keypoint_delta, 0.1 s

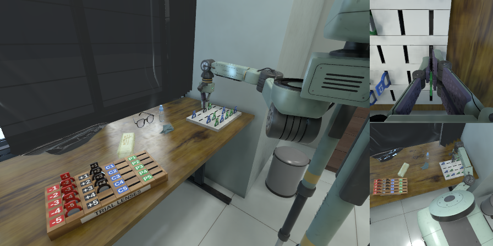R 139 387 1043, 0 100 0, -77 0 63, 3. Base. Camera 451, 1 44 90, 100 -2 0

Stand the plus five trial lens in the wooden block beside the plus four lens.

R500488500497500503503500497 B500500500
